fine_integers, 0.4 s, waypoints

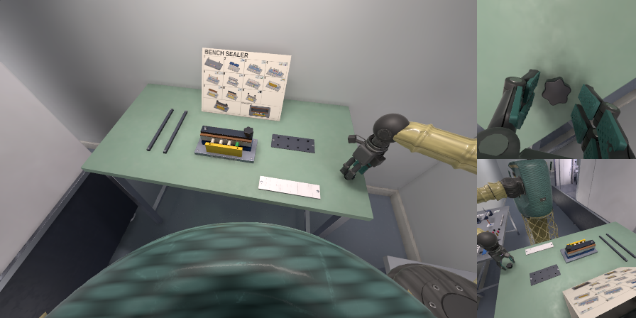R 514 -481 53, 0 0 -100, 35 -94 0, 56. Base. Head -3 54. Camera 123 -5 698, 59 -3 -81, -5 -100 0
51356,-48139,5295,-30866,-5633,-6,5563,0,0,0,-549,9404

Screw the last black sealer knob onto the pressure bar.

51287,-48155,2957,-30858,-5642,-9,5563,4,7,0,-546,9402
